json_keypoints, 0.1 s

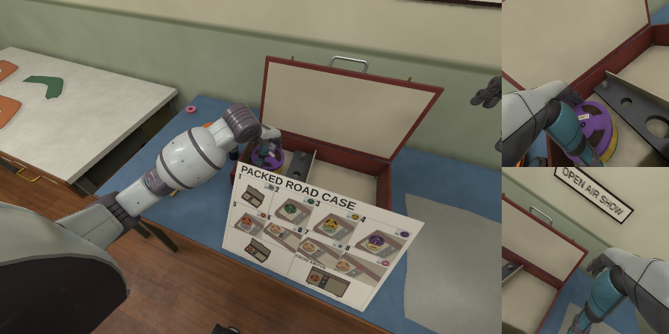R 637 -275 415, 0 0 -100, 100 0 0, 119, tips 21 -14 152, 30 130 154, 6 130 155. L 658 165 85, -2 -4 -100, -98 20 1, 119, tips 21 15 152, 30 -129 154, 5 -126 154. Base. Head 23 52. Camera 176 30 653, 57 24 -79, 40 -92 0
{"right": {"points": [637.1, -274.8, 535.4, 567.5, -274.6, 415.4, 706.5, -274.6, 415.3], "thumb": [21.3, -13.6, 151.9], "index": [30.0, 129.6, 153.6], "middle": [5.7, 130.3, 154.5]}, "left": {"points": [660.2, 169.8, 204.8, 590.1, 178.9, 85.6, 726.1, 150.4, 84.4], "thumb": [21.4, 14.5, 151.6], "index": [29.8, -128.9, 153.8], "middle": [5.1, -126.5, 154.4]}, "base": [0.0, 0.0, 0.000], "head": [0.406, 0.906]}

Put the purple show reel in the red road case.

{"right": {"points": [637.0, -274.6, 535.5, 567.4, -274.4, 415.5, 706.4, -274.4, 415.5]}, "left": {"points": [660.0, 169.8, 185.8, 596.1, 177.6, 66.3, 720.2, 151.8, 65.6], "thumb": [22.1, -26.7, 157.1], "index": [27.8, -103.9, 158.8], "middle": [6.3, -110.8, 154.3]}}
